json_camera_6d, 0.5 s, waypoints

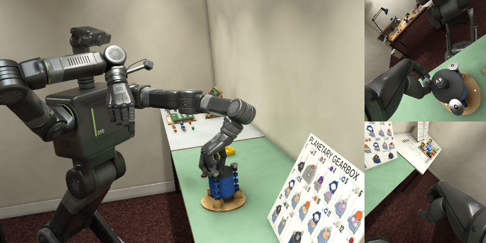R -147 25 1103, 12 96 24, 21 21 -95, 21, tips 15 22 124, 15 72 126, 6 44 74, -10 40 66, -22 39 59. L 109 167 1292, 12 96 25, 99 -14 7, 19, tips 16 -29 124, 24 -62 125, 7 -64 125, -10 -43 56, -22 -42 51. Base. Camera 628, -12 -96 -24
{"right": {"position": [-0.147, 0.025, 1.103], "rotation": [0.970, -0.169, 0.173, 0.208, 0.215, -0.954], "gripper": 0.021, "thumb": [0.015, 0.022, 0.124], "index": [0.015, 0.072, 0.126], "middle": [0.006, 0.044, 0.074], "ring": [-0.010, 0.040, 0.066], "little": [-0.022, 0.039, 0.059]}, "left": {"position": [0.109, 0.167, 1.292], "rotation": [-0.105, -0.234, 0.967, 0.987, -0.142, 0.073], "gripper": 0.019, "thumb": [0.016, -0.029, 0.124], "index": [0.024, -0.062, 0.125], "middle": [0.007, -0.064, 0.125], "ring": [-0.010, -0.043, 0.056], "little": [-0.022, -0.042, 0.051]}, "base": [0.000, 0.000, 0.000]}

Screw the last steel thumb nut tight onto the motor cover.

{"right": {"position": [-0.147, 0.025, 1.102], "rotation": [0.970, -0.169, 0.173, 0.207, 0.215, -0.954], "gripper": 0.021, "thumb": [0.015, 0.021, 0.124], "index": [0.015, 0.071, 0.126], "middle": [0.006, 0.044, 0.074], "ring": [-0.010, 0.040, 0.066], "little": [-0.021, 0.039, 0.059]}, "left": {"position": [0.108, 0.168, 1.290], "rotation": [-0.580, -0.136, 0.803, 0.805, -0.244, 0.540], "gripper": 0.023, "thumb": [0.016, -0.027, 0.125], "index": [0.024, -0.064, 0.126], "middle": [0.007, -0.066, 0.125], "ring": [-0.010, -0.043, 0.055], "little": [-0.021, -0.041, 0.051]}, "base": [0.000, 0.000, 0.000]}
